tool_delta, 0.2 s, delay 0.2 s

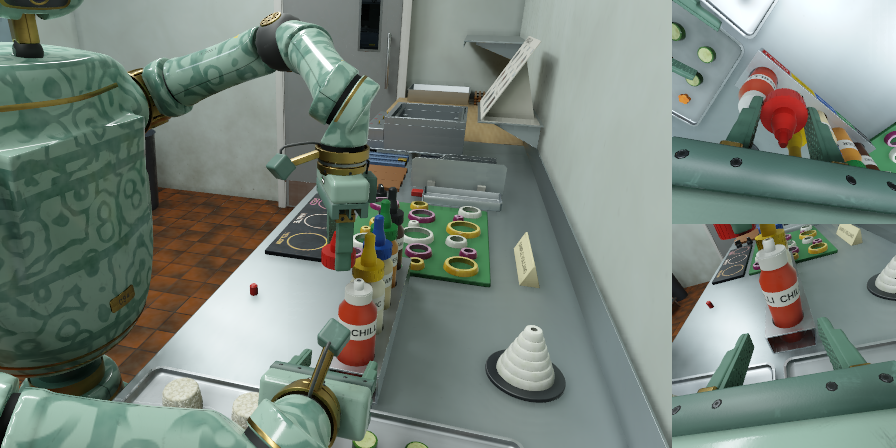R 11 398 489, 24 30 92, 97 1 -25, 72. L 11 309 619, -1 100 0, -20 0 98, 46. Base. Camera 1387, 1 39 92, 100 -2 0

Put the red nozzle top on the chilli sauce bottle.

R511501545500500500500 L467472489500499468491 B500500500
